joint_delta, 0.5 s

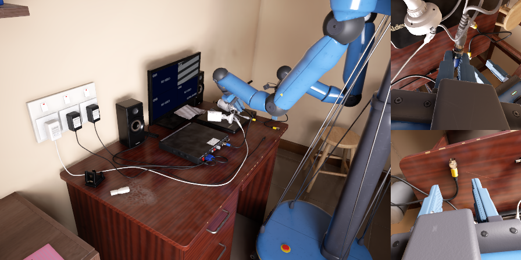R joints -18 -14 124 0 -110 -160, 327 -134 82, 0 1 -100, 3 100 1, 48. L joints -15 22 80 36 -111 7, 484 -20 121, -31 -49 -81, -23 -79 57, 11. Torso joints 677. Base. Camera -55 1230 708, 48 -74 -48, -83 -56 3

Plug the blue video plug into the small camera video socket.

R500501499500500500500 L332502478211499487489 B500500500
